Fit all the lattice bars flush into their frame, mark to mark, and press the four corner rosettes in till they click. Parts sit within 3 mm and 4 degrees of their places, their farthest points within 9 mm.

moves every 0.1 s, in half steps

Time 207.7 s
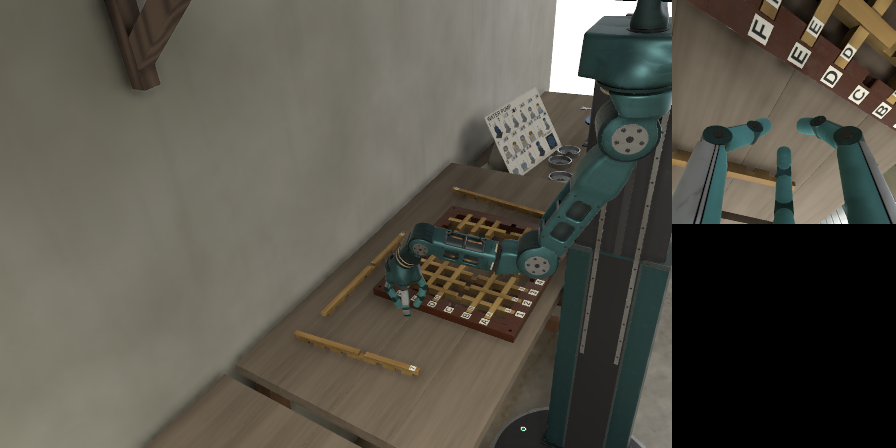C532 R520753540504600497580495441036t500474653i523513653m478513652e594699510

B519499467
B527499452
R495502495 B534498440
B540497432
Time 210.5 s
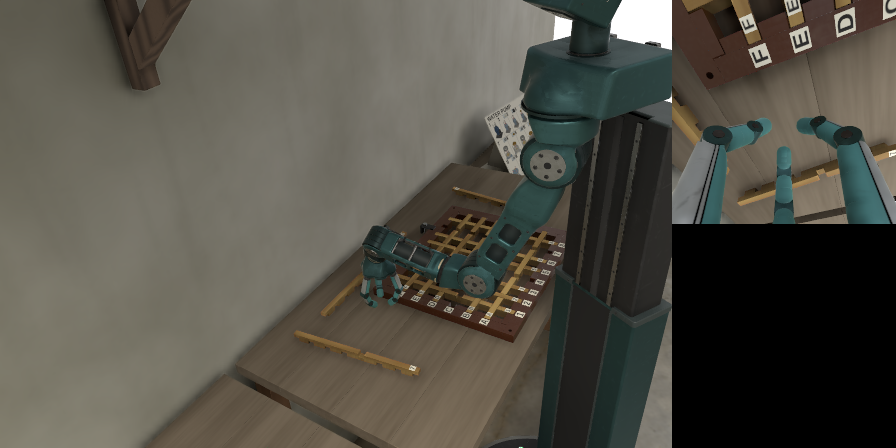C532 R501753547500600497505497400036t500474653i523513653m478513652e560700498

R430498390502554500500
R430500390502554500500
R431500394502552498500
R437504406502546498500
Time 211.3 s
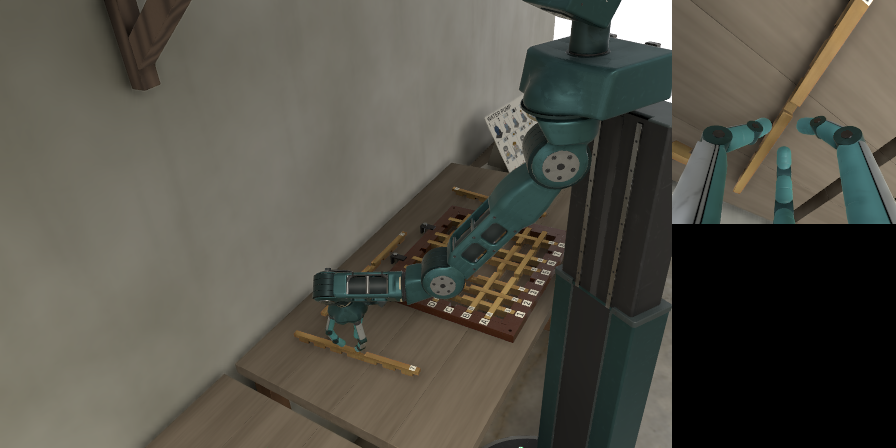C532 R481757515501600501452501412036t500474653i523513653m478513652e537689489

hold
hold
R500500500
hold
hold
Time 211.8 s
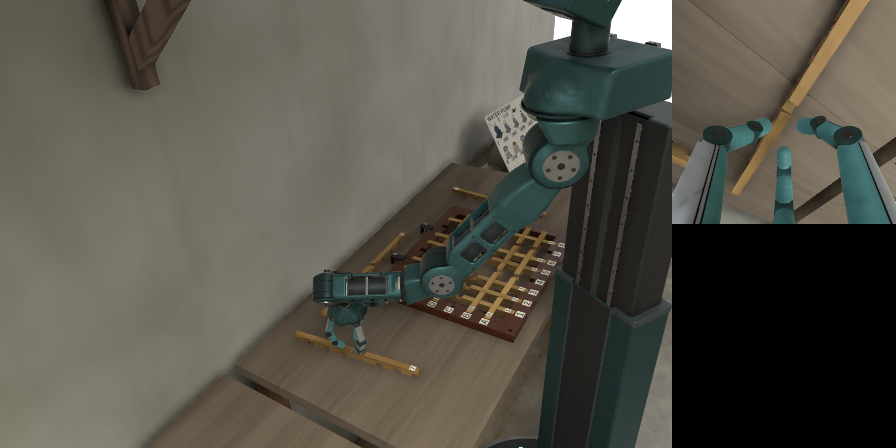C532 R480758514500600500452500412036t500474653i523513653m478513652e536689488

R498514500
R498528500
R500536500498500500500
R500532500t500504500i497498500m502499501
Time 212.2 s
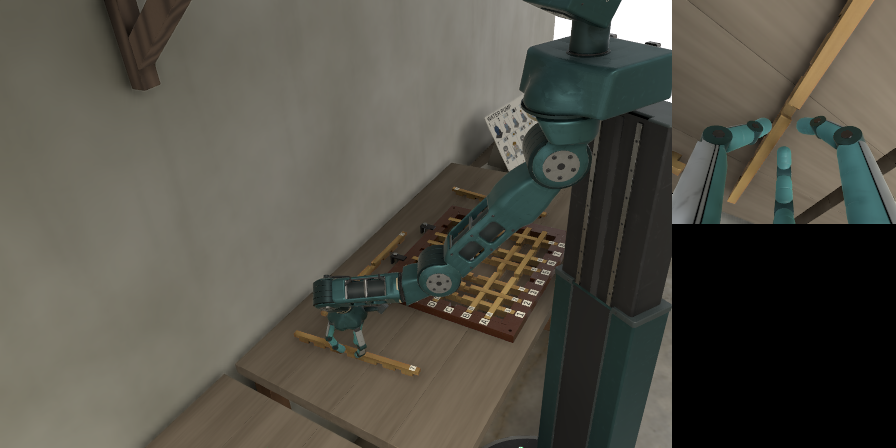C532 R480763514500600500452500412036t500474653i523513653m478513652e534687489

R500524500t500506500i495497500m504498501
R500514500t500506499i495497499m504498500
R500508498t500506500i495497500m505497500
R498502498t500506500i495497500m505497500
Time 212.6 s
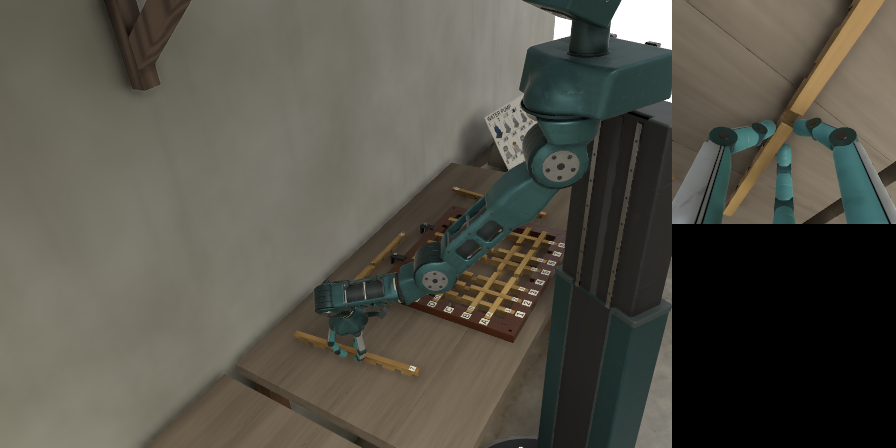C532 R480766514500600499452500412025t500480653i518510653m481511653e533686489

Rt500500499i499500500m502499500
R498500498t500513493i484491491m516491491
Rt500526485i470483478m530483478
Rt500535477i463478466m536479467
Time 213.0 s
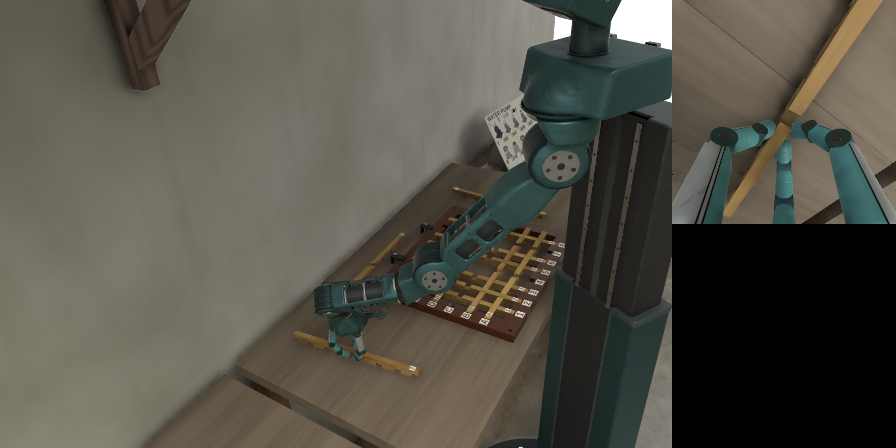C532 R480766514500600499452500412017t500480653i513507651m487508651e532686489

R498498498t500535477i468481470m532482471
Ri472484474m527484475
hold
R500500500
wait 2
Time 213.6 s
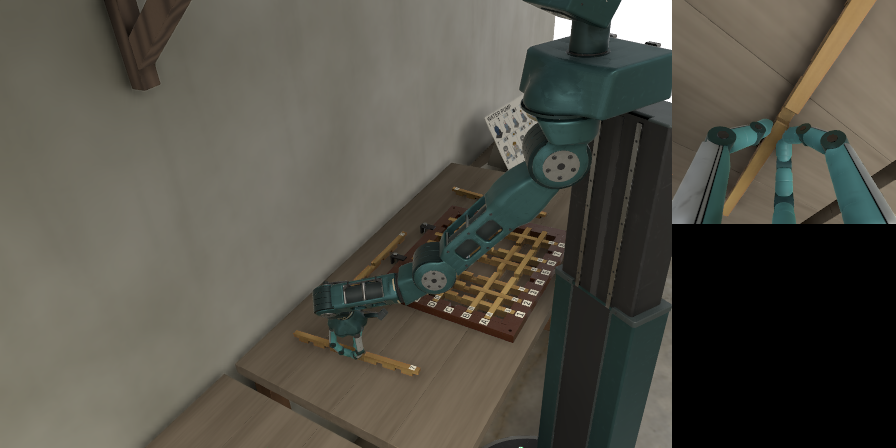C532 R480766513500600499452500412008t500477653i506503647m494503647e532685489

R500482500
R502464500
R507444505
R516434515
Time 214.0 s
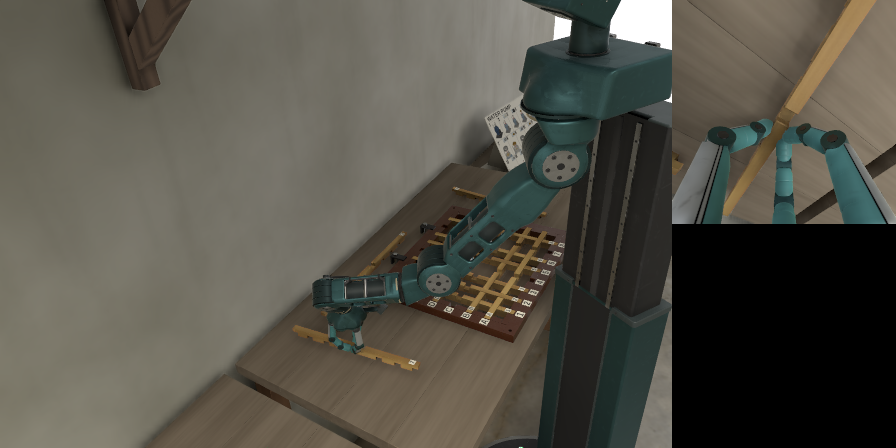C532 R480762514500600500452500412008t500477653i506503647m494503647e535688489

R539432536
R562442558
R580450575
R585454582
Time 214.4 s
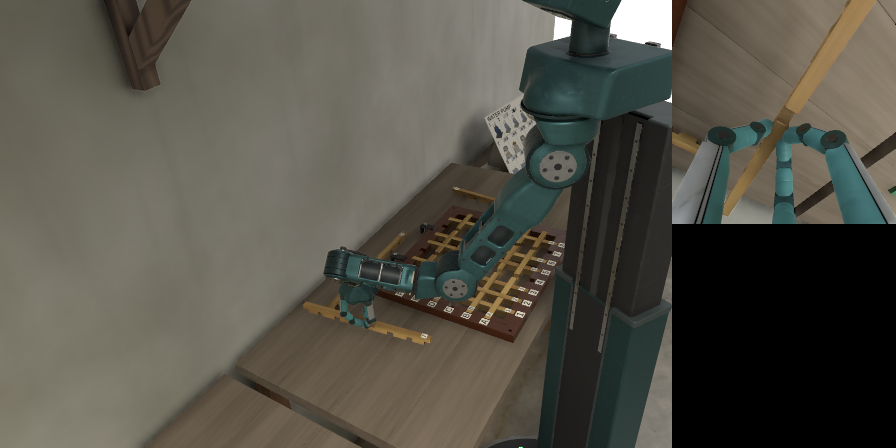C532 R491747524500600499452499412008t500477653i506503647m494503647e546695492

R587456582
R585456580
R585456580
R587458580
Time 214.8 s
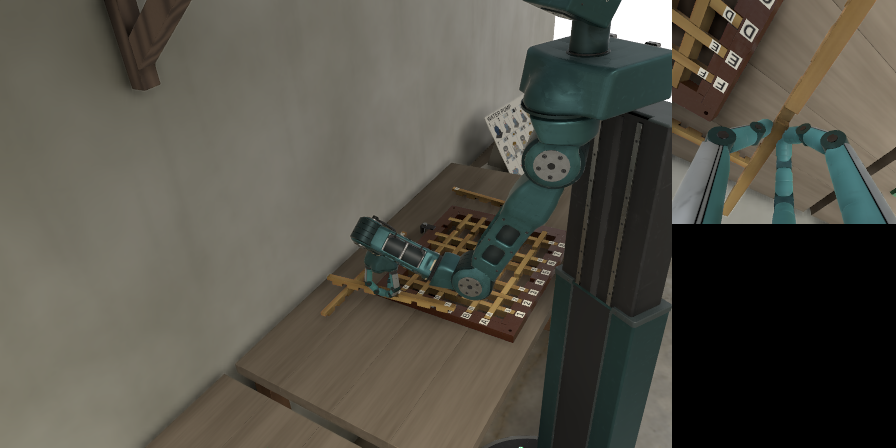C532 R509738541500600499452499412008t500477653i506503647m494503647e556699497

R585458580
R585458580
R585456582
R585456582
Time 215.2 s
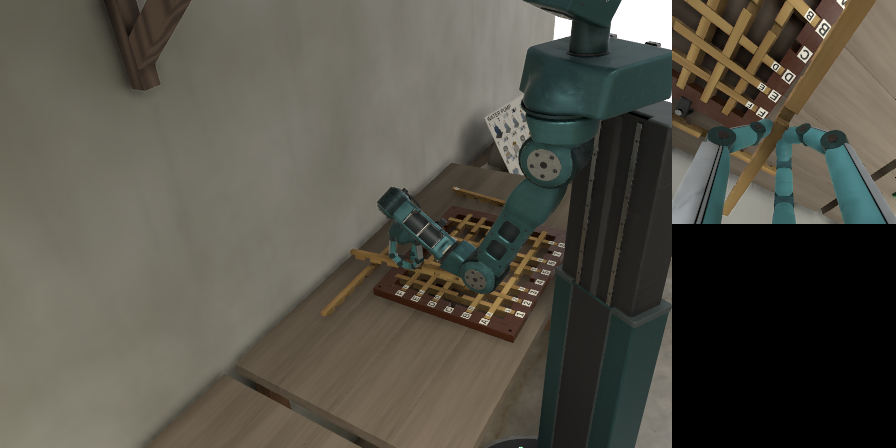C532 R526730558500600499452499412008t500477653i506503647m494503647e562700503

R585456582
R587456580
R587458580
R587456580
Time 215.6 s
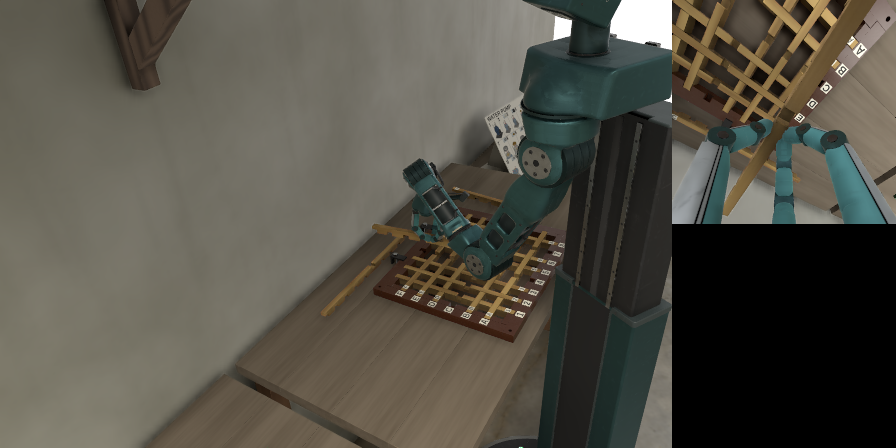C532 R544721574500600499452499412008t500477653i506503647m494503647e567697512

R583458579
R579458577
R573464568
R562468556
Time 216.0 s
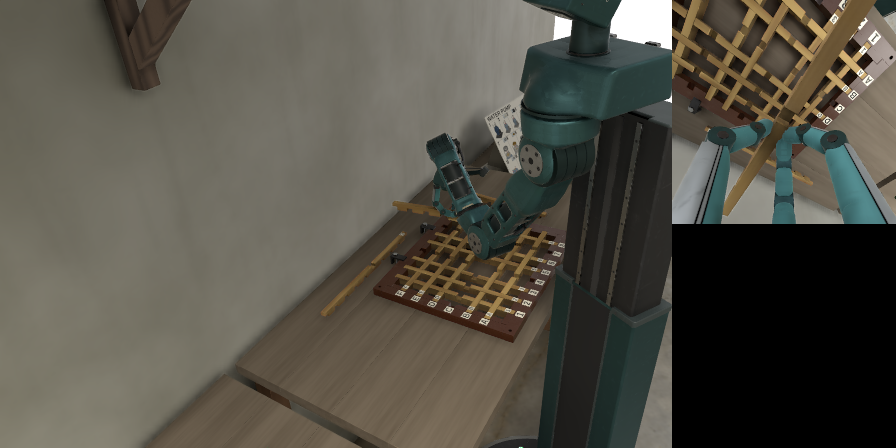C532 R560713590500600499452499412008t500477653i506503647m494503647e571692524

R548476544
R536480532
R520490517
hold
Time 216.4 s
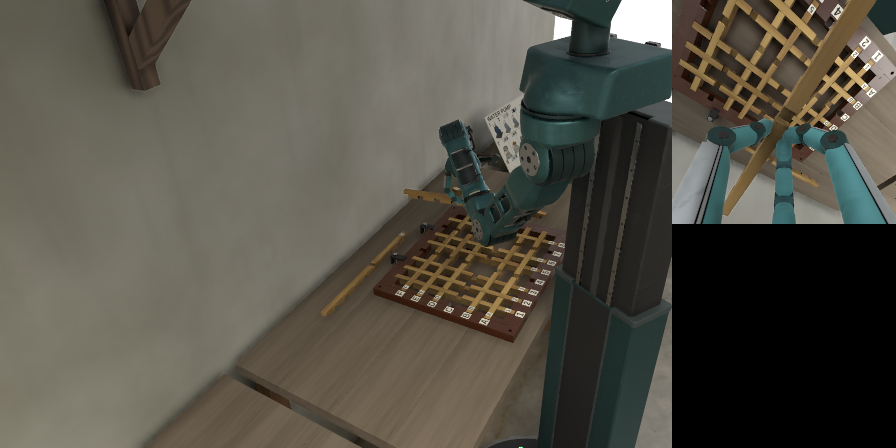C532 R568709597500600499452499412008t500477653i506503647m494503647e574689530

R500500500
hold
hold
R500506500e500506500
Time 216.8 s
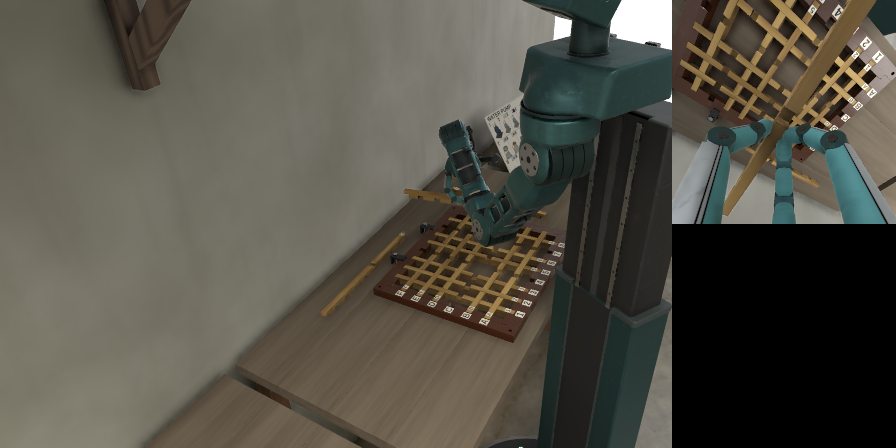C532 R568709597500600499452500412008t500477653i506503647m494503647e574689530

R500516500e500518500
R500528500e500530500
R498538500e500540500
R498550500e501546496
